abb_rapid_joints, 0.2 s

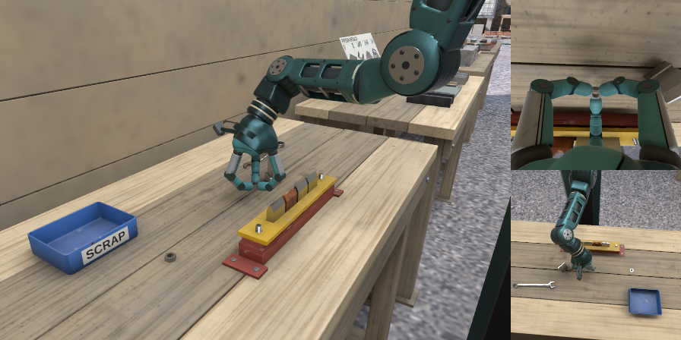R joints 37 8 78 39 -77 99, 406 -164 27, 0 0 -100, -79 -61 0, 13, tips 0 -15 135, 13 7 135, -12 7 135. Torso joints 811. Base. Camera 301 563 389, 13 -91 -40, -99 -15 1
MoveAbsJ [37.4,7.9,77.8,39.4,-77.1,98.8], vmax, fine, tool0;
g_MoveTo 12.7;
Set_thumb [0.0,-15.0,135.4];
Set_index [12.7,7.3,135.2];
Set_middle [-12.3,7.1,134.9];
Set_torso [811.2];
Set_base [0.0,0.0,0.0];

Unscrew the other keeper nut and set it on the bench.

MoveAbsJ [36.9,8.6,74.5,40.0,-74.6,97.2], vmax, fine, tool0;
g_MoveTo 0.0;
Set_thumb [0.0,-11.8,133.5];
Set_index [8.0,5.5,132.3];
Set_middle [-7.6,5.3,132.0];
Set_base [0.1,0.0,0.0];
